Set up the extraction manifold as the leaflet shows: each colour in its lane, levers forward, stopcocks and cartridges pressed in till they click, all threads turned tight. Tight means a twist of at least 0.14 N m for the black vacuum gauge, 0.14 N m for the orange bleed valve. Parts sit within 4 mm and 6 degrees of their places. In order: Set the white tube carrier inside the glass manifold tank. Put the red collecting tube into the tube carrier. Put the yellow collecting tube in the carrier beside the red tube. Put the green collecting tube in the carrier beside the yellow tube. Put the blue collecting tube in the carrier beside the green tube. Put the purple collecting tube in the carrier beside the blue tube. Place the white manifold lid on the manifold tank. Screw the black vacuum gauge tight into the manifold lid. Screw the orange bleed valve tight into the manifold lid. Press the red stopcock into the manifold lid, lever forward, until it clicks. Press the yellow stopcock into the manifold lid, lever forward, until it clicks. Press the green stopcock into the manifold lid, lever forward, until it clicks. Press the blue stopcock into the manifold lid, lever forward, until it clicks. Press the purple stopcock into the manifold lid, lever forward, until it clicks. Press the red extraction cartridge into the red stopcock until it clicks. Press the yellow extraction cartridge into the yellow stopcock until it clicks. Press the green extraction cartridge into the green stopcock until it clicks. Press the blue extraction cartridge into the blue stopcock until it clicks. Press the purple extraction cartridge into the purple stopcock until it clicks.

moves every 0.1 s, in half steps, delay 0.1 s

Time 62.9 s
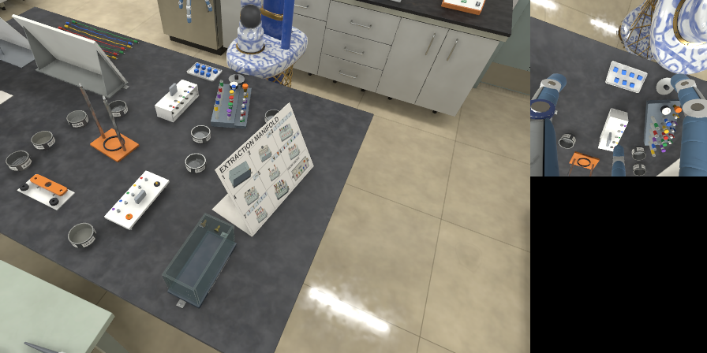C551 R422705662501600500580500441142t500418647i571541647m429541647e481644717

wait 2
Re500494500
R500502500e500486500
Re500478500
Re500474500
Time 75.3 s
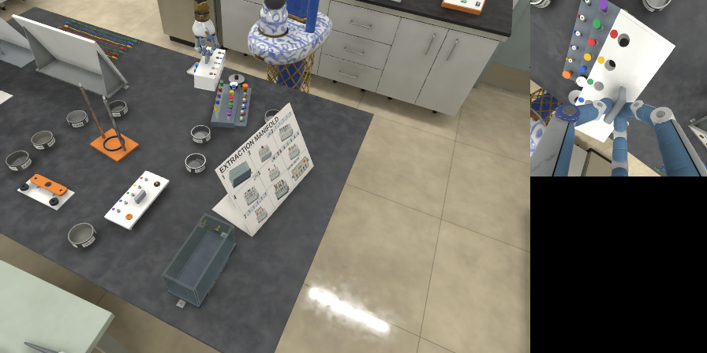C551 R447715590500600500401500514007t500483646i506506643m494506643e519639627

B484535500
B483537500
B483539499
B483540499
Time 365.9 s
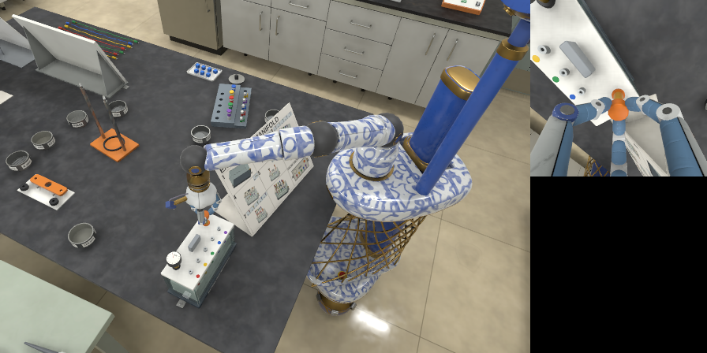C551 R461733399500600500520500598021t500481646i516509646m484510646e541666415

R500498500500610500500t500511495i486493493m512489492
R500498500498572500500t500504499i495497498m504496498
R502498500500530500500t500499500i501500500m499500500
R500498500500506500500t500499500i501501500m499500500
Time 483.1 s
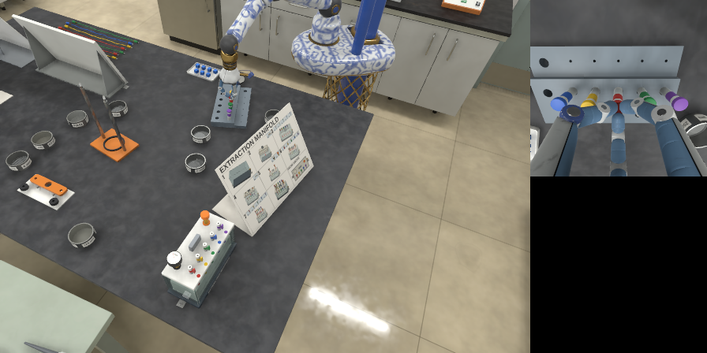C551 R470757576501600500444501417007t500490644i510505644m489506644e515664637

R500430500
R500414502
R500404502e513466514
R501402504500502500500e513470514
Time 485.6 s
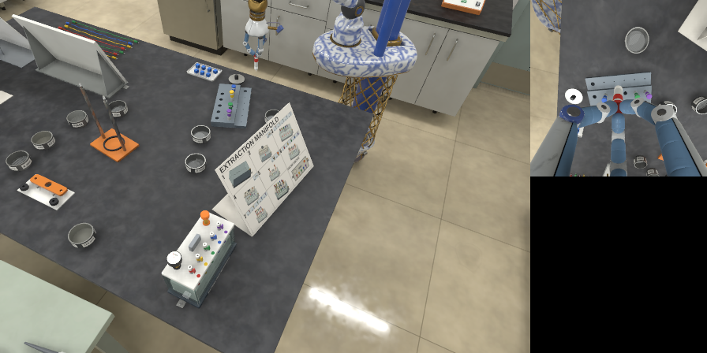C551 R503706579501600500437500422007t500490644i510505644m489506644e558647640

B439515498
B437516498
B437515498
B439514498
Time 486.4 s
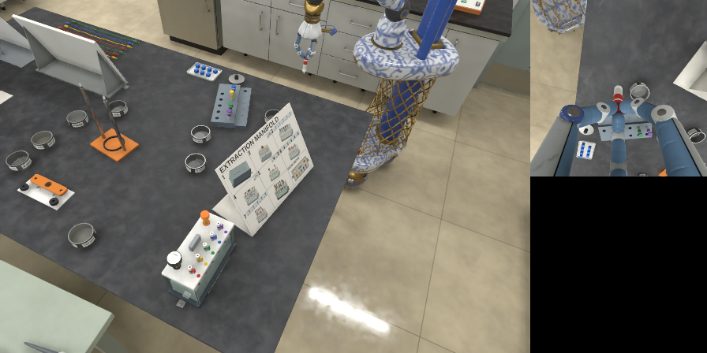C551 R555706578500600500436500423007t500490644i510505644m489506644e610647638

B460509499
B467508499
B474506499
B481504499
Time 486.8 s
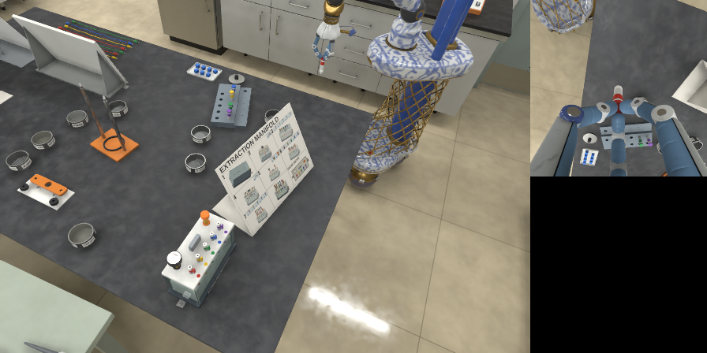C551 R570706577500600500436500423007t500490644i510505644m489506644e625647637

B489503500
hold
B500503499
B499506498
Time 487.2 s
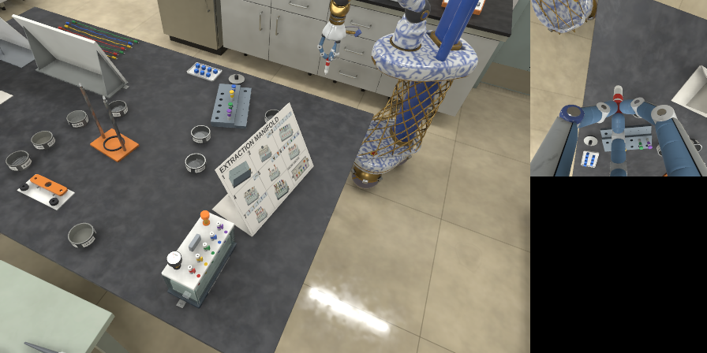C551 R572706577501600500436500423007t500490644i510505644m489506644e628647637

B498510498
B497513498
B496516497
B495519496
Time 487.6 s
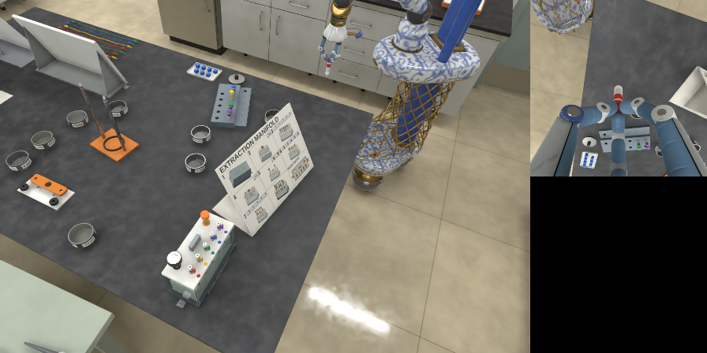C551 R574706573501600500435500424007t500490644i510505644m489506644e630647632

B494523496
B493526495
B492529494
B491532494
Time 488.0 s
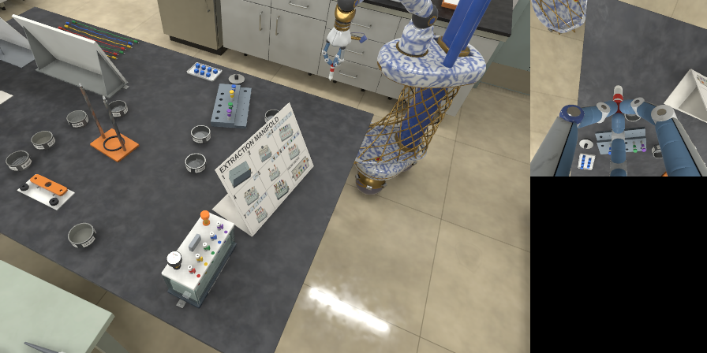C551 R577706564501600500434500425007t500490644i510505644m489506644e634647623

B491534493
B490536493
B490538493
B489541492
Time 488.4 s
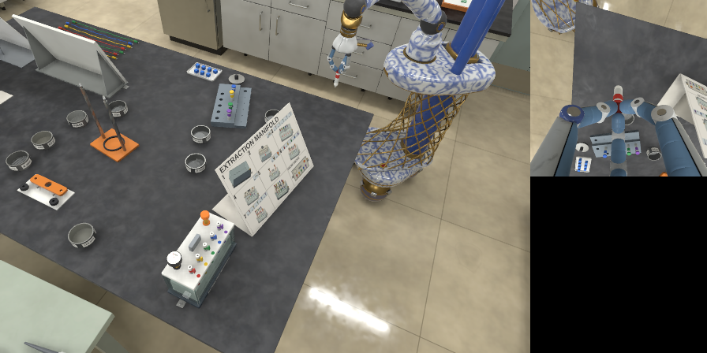C551 R582706552501600500432500426007t500490644i510505644m489506644e639647610

B489543492
B488544492
B488544491
B488545491
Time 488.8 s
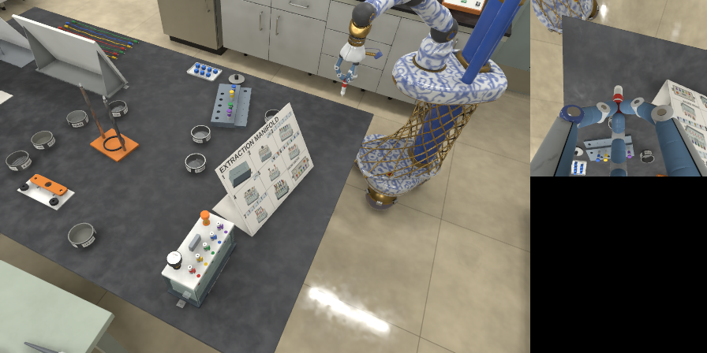C551 R587706538500600500431500428007t500490644i510505644m489506644e646647594

B488546491
B488547491
B488547491
B488546491
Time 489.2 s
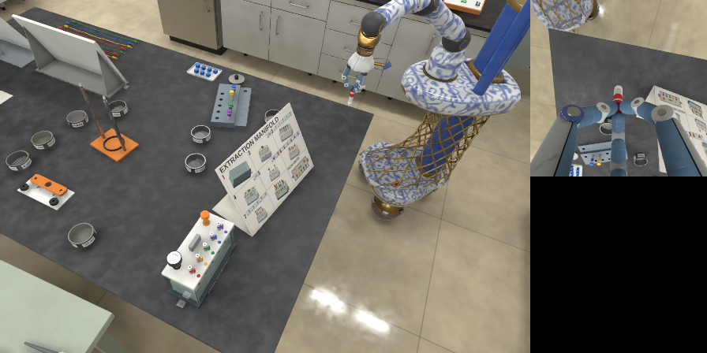C551 R591706522500600500429500430007t500490644i510505644m489506644e652647576

B487546491
B487546491
B488545492
B489543492
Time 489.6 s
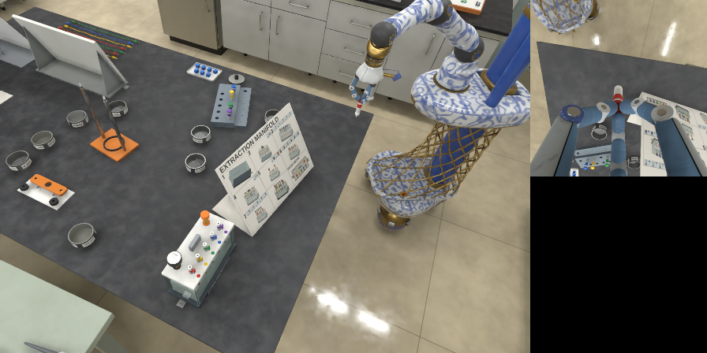C551 R596706506500600500427500432007t500490644i510505644m489506644e658647559

B489541492
B489540492
B490538493
B491536493
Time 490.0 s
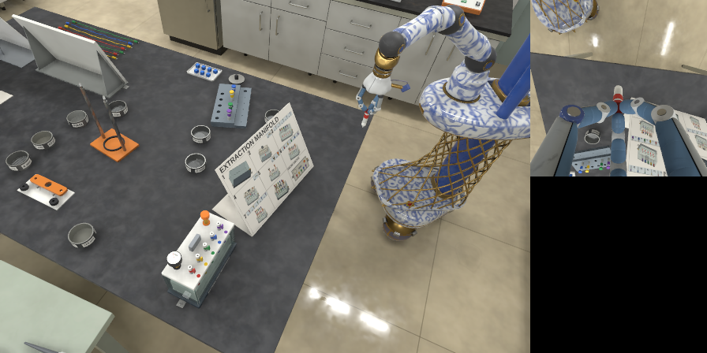C551 R600706492500600500425500434007t500490644i510505644m489506644e663647544

B491534493
B491531494
B492528495
B494525495
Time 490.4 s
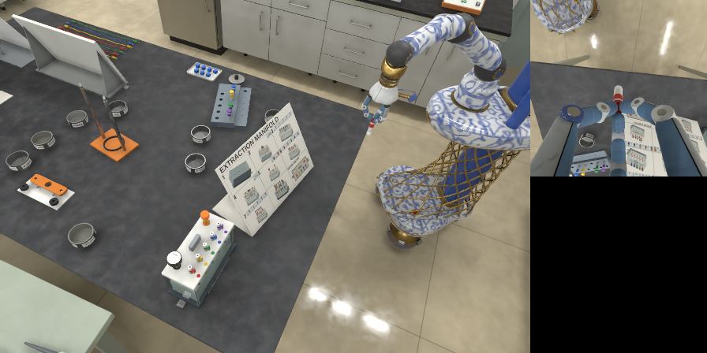C551 R602706482500600500424500435007t500490644i510505644m489506644e667647532

B494522496
B495519497
B496516497
B497513497
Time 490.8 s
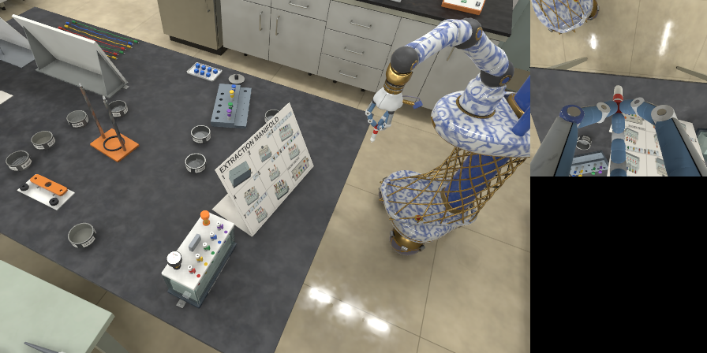C551 R604706475500600500423500436007t500490644i510505644m489506644e669647524

B497509498
B498505499
hold
B502502500
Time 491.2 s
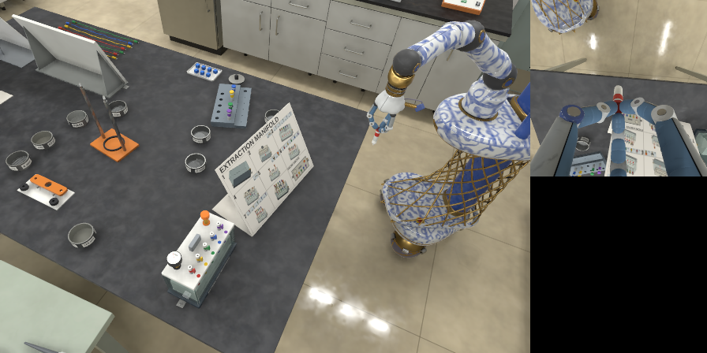C551 R604706473500600500423500436007t500490644i510505644m489506644e669647522

B505504500
B508507500
B511510499
B514513499
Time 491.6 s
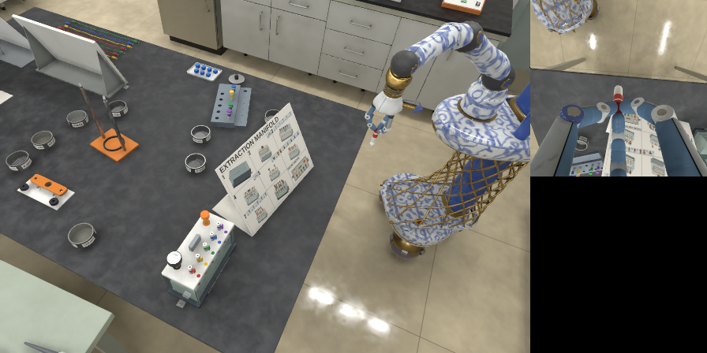C551 R601706470500600500423500436007t500490644i510505644m489506644e666647519

B518515499
B521518499
B523521499
B526523499
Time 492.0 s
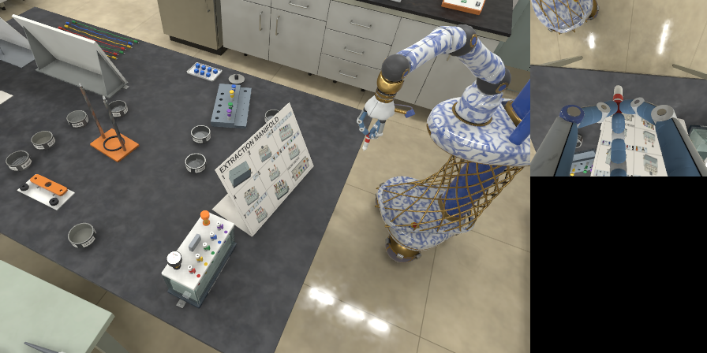C551 R592706463500600500423500436007t500490644i510505644m489506644e657647512

B529525499
B531528499
B533530498
B536532498
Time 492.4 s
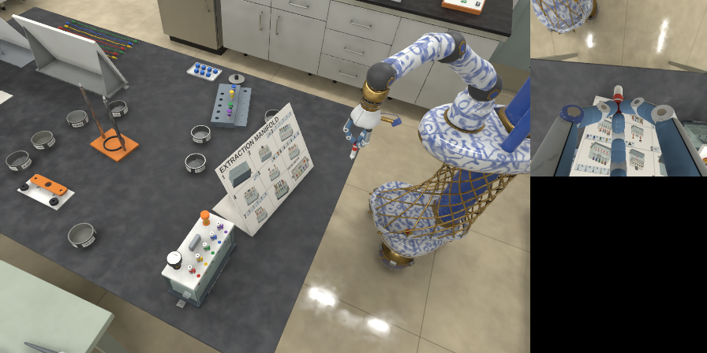C551 R579706452500600500423500437007t500490644i510505644m489506644e644647500

B538534498
B539535498
B541537498
B543538498
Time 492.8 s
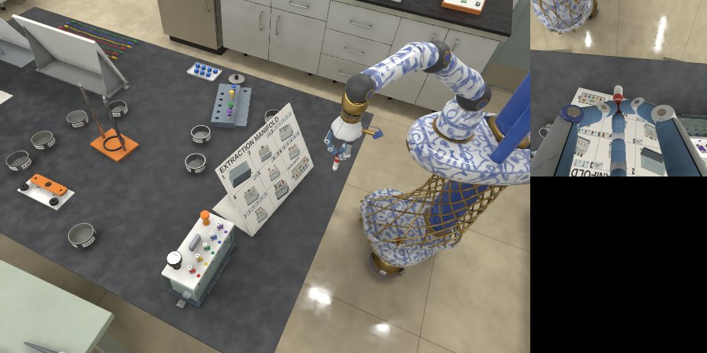C551 R561706438500600500422500437007t500490644i510505644m489506644e627647486

B544539498
B544540498
B545540498
B546541498
